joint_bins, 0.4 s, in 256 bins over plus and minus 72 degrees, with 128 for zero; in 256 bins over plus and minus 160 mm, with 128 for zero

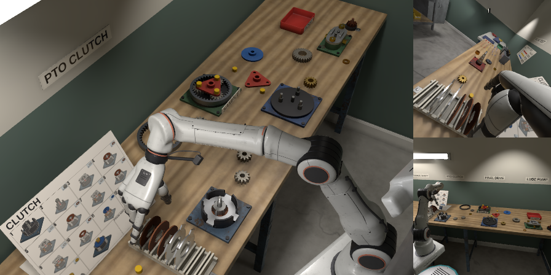R joints -32 29 69 12 91 -111, 513 455 143, -2 2 -100, -33 94 2, 99, tips 22 -16 175, 21 148 176, 9 62 109, -14 57 94, -30 55 85. Torso joints 399. Base. Camera -159 778 1275, 53 -42 -73, -62 -78 0

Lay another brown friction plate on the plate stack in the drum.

127 140 116 120 136 130 154 128 139 129 128 119 129 128 128 128 128 128 128 128 128 128 128 128 128 128
